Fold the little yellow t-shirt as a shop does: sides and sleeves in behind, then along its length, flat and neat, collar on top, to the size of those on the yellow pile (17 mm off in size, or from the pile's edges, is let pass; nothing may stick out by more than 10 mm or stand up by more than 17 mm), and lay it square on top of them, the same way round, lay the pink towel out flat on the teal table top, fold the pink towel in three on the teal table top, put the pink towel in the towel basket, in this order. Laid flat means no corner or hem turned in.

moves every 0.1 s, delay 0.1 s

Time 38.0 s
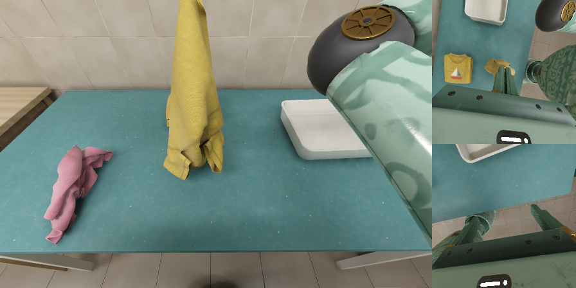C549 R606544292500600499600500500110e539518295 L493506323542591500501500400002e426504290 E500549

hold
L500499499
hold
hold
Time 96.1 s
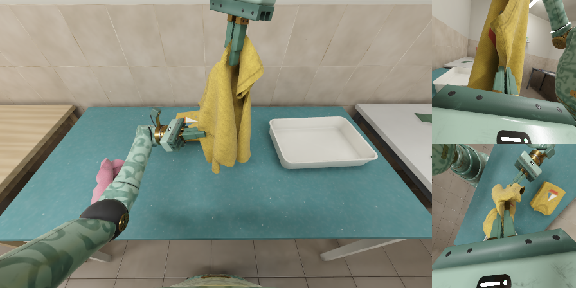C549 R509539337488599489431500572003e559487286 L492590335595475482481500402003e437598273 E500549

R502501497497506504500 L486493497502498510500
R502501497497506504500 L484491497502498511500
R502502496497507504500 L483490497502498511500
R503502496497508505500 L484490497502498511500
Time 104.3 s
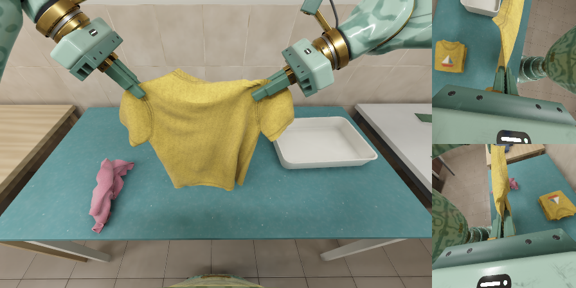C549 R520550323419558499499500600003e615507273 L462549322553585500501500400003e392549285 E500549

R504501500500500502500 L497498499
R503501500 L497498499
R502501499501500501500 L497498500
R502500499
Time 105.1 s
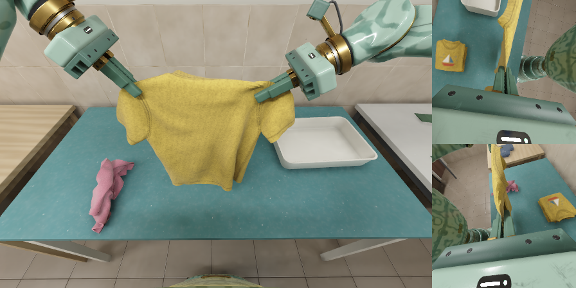C549 R522551323417555499499500600003e618510272 L461548322553585500501500400003e391548284 E500549

hold
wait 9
L500499500
R500503500500501501500 L502498500501501501500
R500507500500501503500 L505498500501504503500
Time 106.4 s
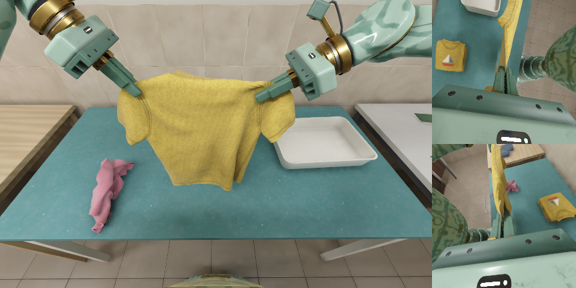C549 R522551323417555499499500600003e618510272 L461548322553585500501500400003e391548284 E500549

R501511500500500506500 L507497501502505504500
R501513501500500507500 L508497501502506504500
R500515502500500508500 L509496501502507504500
R499516501500500509500 L509496501502508505500
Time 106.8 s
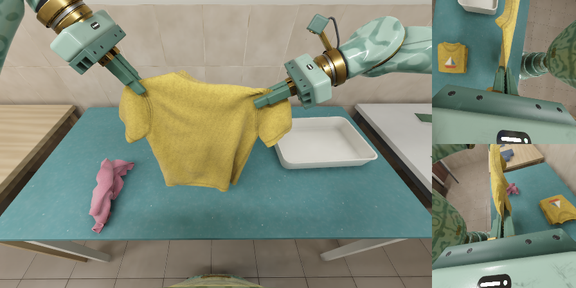C549 R521556323413549499499500600003e619516273 L463547322549587499494502400003e393545287 E500549

R499518501500500510500 L510496501503508505500
R500519502500500511500 L512495501503509505500e511484508
R500520502500500511500 L512495501503509506500e510479507
R499519501500501511500 L512495502503509506500e510479506
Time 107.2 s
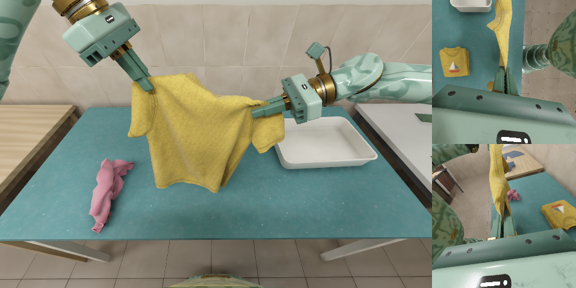C549 R521563324407536499499500600003e621527274 L468545323542591496481504402003e399539291 E500549

R498519501500501511500 L512495502503510506500
R498518501500500511500 L513494501503510506500
R499516501500500511500 L513494501503510506500e514479505
R499515501500500510500 L513495502503510506500e514478504
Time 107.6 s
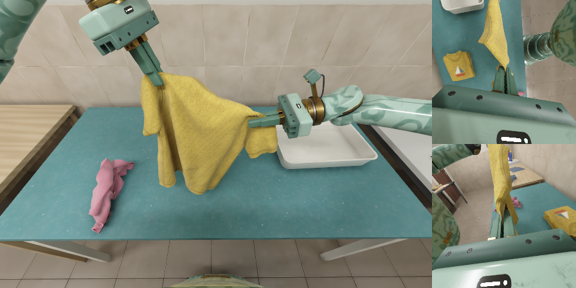C549 R520571325402521499499500600003e622539275 L473543324533594494467506406003e405531294 E500549

R498513501500500509500 L513494502504510506500e516478504
R497512501500501509500 L513495502504511506500e517483504
R495510501500501509500 L512495501503510506500e516484503
R493510500500500510500 L512495501503510506500e517482502
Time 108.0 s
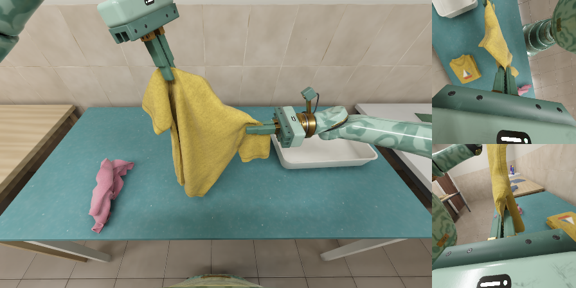C549 R520577325400507499499500600003e620549275 L479541325523597495452506413003e411522296 E500549

R491510500500500510500 L511495501503509506500e516483501
R490511500500501510500 L511495501503509506500e517485501
R488510501500501510500 L511495501503509505500e517486501
R487510500500500510500 L511496501503508505500e516487500
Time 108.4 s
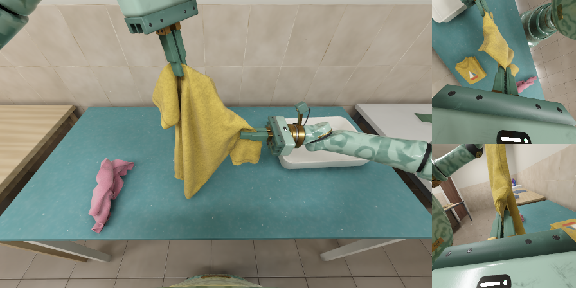C549 R516582326400492499499500600003e616559276 L484539326513599496439504421003e419515296 E500549

R487509500500500510500 L510496501502507505500e515488499
R487508500500500510500 L508496501502507504500e514488499
R487507501500501509500 L507496501502507504500
R488507501500501507500 L507497500502506503500
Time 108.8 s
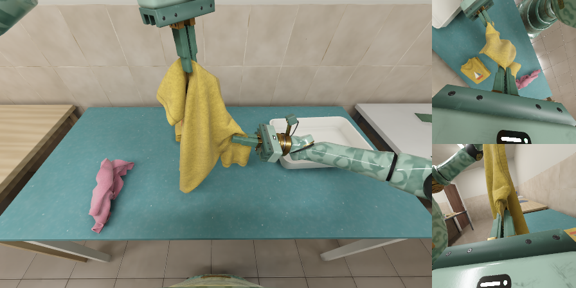C549 R510586326403477499499500600003e609569278 L488538327505600498430502428003e425509296 E500549

R490506500500500506500 L506497500502504503500
R492504499499500505500 L504498500502503502500
R494503499499500504500 L503498500501503501500
R496502500500500503511
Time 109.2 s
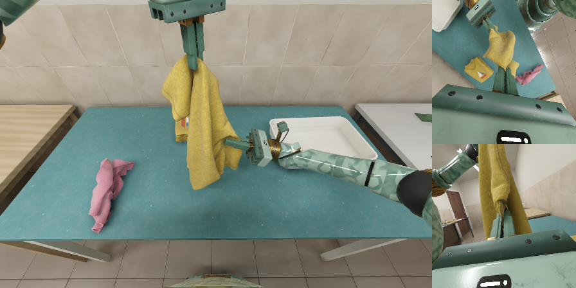C549 R506588326405468499499500600003e603575279 L490537327501600500426501433003e429507296 E500549

R497500500
hold
hold
R500500499500500500527
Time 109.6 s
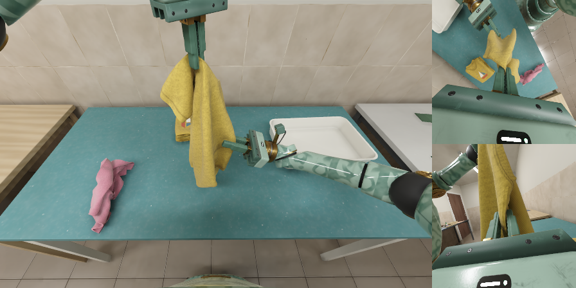C549 R505589326406466499499500600014e601576279 L491537327501600500425501434003e430507296 E500549

hold
hold
hold
R500499500500500500514
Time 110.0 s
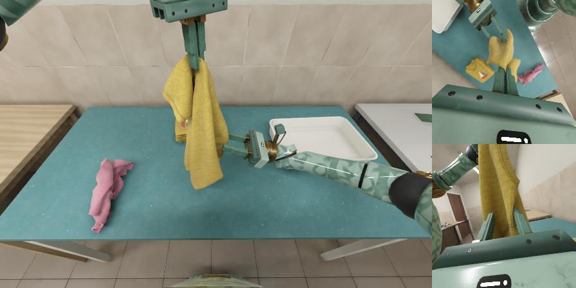C549 R505589326406466499499500600041e601576279 L491537327501600500425501434003e430507296 E500549

hold
R501500499
R503501499
R506502499
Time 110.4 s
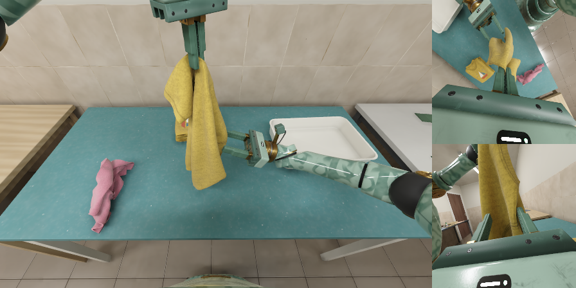C549 R505589326406466499499500600055e601576279 L491537327501600500425501434003e430507296 E500549

R509503500
R511503500
R510503499
R508503499
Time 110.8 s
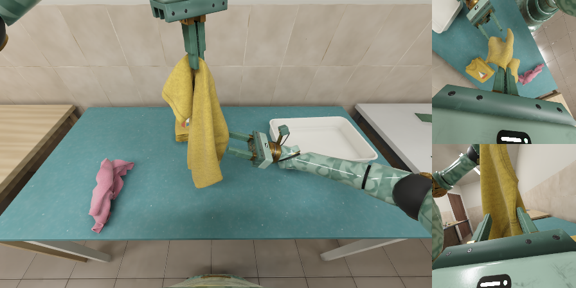C549 R509590326406466499499500600055e602576278 L491537327501600500425501434003e430507296 E500549

hold
R501500500
hold
hold
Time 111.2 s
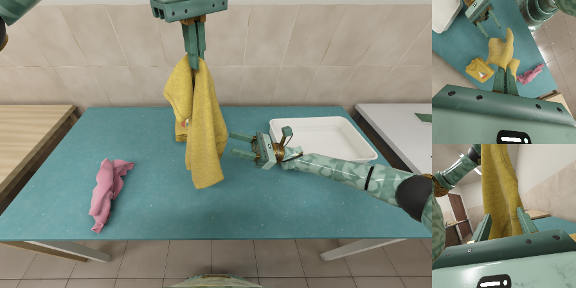C549 R511591326406466499499500600055e603576278 L491537327501600500425501434003e430507296 E500549

hold
hold
hold
hold
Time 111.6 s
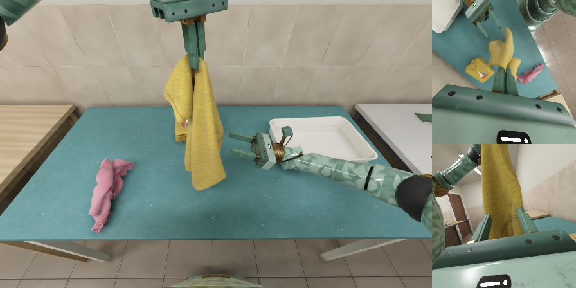C549 R511591326406466499499500600055e603576278 L491537327501600500425501434003e430507296 E500549

hold
hold
hold
hold
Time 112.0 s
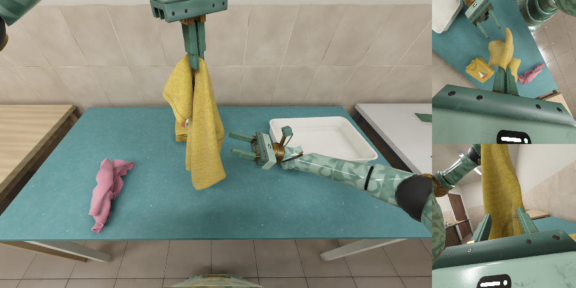C549 R511591326406466499499500600055e603576278 L491537327501600500425501434003e430507296 E500549

hold
hold
hold
hold
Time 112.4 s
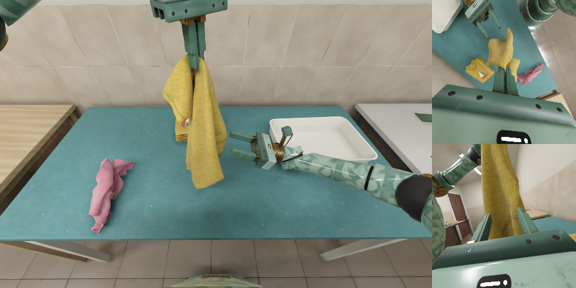C549 R511591326406466499499500600055e603576278 L491537327501600500425501434003e430507296 E500549

hold
hold
hold
hold
hold
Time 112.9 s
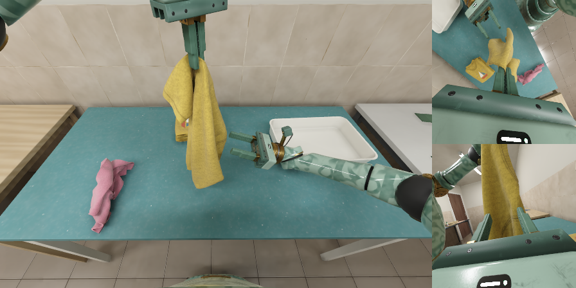C549 R511591326406466499499500600055e603576278 L491537327501600500425501434003e430507296 E500549

hold
hold
hold
hold
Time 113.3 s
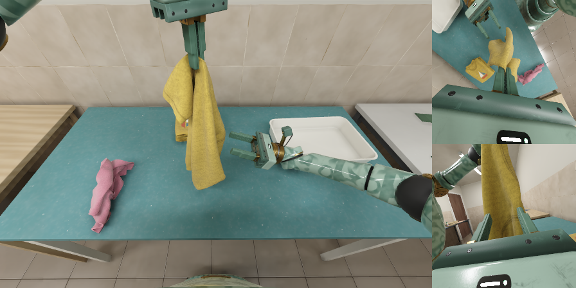C549 R511591326406466499499500600055e603576278 L491537327501600500425501434003e430507296 E500549

hold
hold
hold
R504501500500500499500 L500499499500502501500e501495498
R507502500 L500499499500504501500e501495498
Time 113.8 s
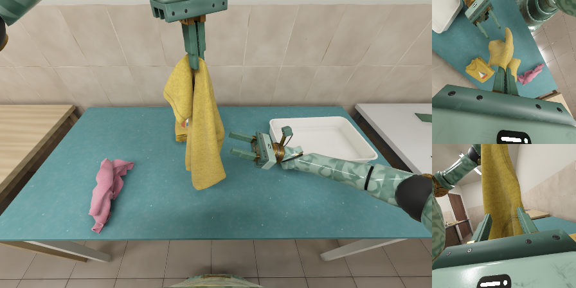C549 R511591326406466499499500600055e603576278 L491537327500600500424500435003e430507296 E500549

R510503500500500499500 L500499500500506500500e500497499
R511504501500500499500 L500500500500506500500
R512504501500500499500 L500500499500507500500
R512505501500500499500 L500500499500508500500
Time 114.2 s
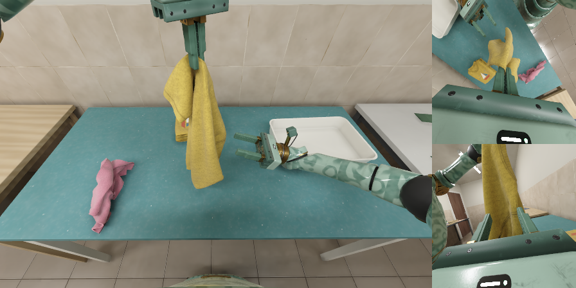C549 R515593327405467499499500600055e605576277 L491537328500600500419500441003e430506296 E500549

R512505501500500499500 L500499499500510500500
R511504501500500499500 L500499500500510500500e500498499
R508502501501500499500 L500499499500510500500
R505501500 L500499499501511500500
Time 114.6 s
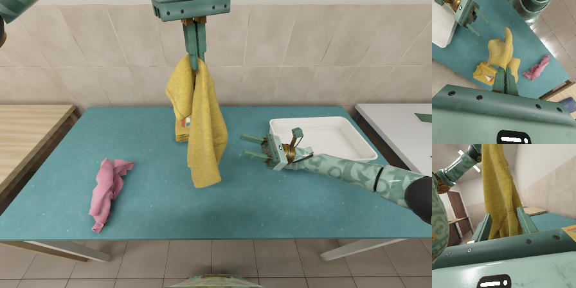C549 R520595327405469499499500600055e606575276 L491537328500600500412500453003e430506296 E500549

L500499499500512500500e500501500
R501500500 L499500500500513500500e500497499
L500499500500513500500
L500499499500513500500
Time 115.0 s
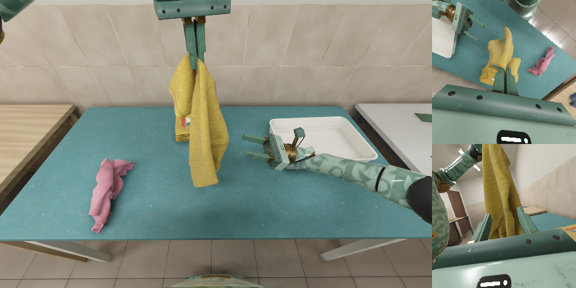C549 R521595328405469499499500600055e606575276 L491537328500600500405500470003e430506296 E500549

L500499499500512500500e500500500
L500500499500512500500
L500499499501513500500e500497499
L500500499501513500500
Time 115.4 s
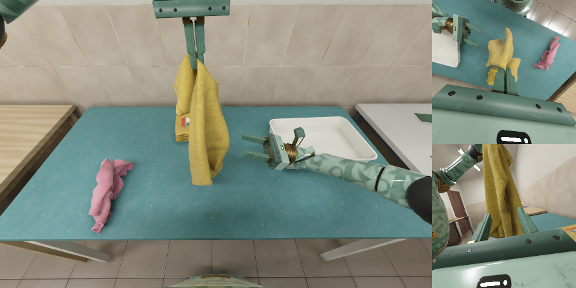C549 R521595328405469499499500600055e606575276 L491537327500600500401500488003e430506296 E500549

L500499500500512500500
L500499500500512500500e501499500
L500499500500512500500
L500499499500511500500
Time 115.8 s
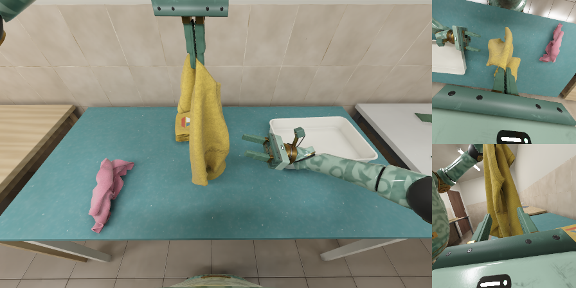C549 R521595328405469499499500600055e606575276 L491536328500600500400500507003e431506296 E500549

L500500499500510500500
L500500499500510500500
L500499499500509500500e500498499
L500499499500508500500
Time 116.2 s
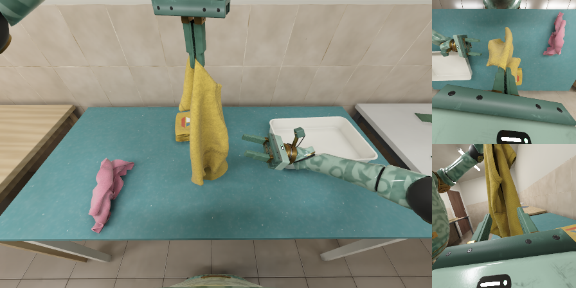C549 R521595328405469499499500600055e606575276 L491537327500600500403500523003e431507296 E500549

L500499499500506500500e499496498
L500500499500505500500
L499499500500504500500
L499499500500503500500
